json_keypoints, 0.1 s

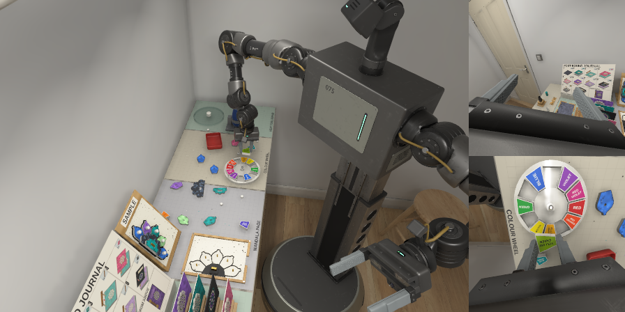R 146 -457 95, 0 0 -100, 87 -49 0, 36. L 533 393 589, 96 -22 -15, -26 -86 -44, 110. Base. Camera 881 507 1199, -41 -60 -69, -82 57 0
{"right": {"points": [145.6, -456.8, 214.6, 121.6, -443.0, 94.5, 170.0, -470.5, 94.6]}, "left": {"points": [417.5, 419.6, 606.3, 515.9, 337.0, 560.2, 550.3, 448.8, 617.0]}, "base": [0.0, 0.0, 0.000]}

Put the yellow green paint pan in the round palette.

{"right": {"points": [142.9, -439.2, 192.3, 113.5, -412.1, 76.9, 156.7, -426.2, 71.7]}, "left": {"points": [417.8, 419.3, 606.2, 516.2, 336.7, 560.1, 550.7, 448.5, 616.9]}, "base": [0.2, 0.0, 0.000]}
